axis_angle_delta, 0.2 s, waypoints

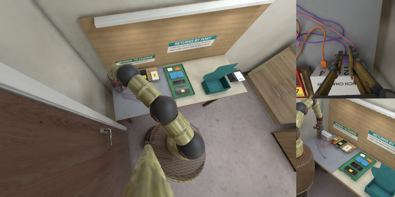R 469 558 49, 0 0 -100, -37 93 0, 14. Base. Camera 34 209 1054, 35 4 -93, 14 -99 1

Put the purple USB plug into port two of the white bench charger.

position: 0.5 0.3 0.0; gripper: 0.0
base: 0.0 0.0 0.0
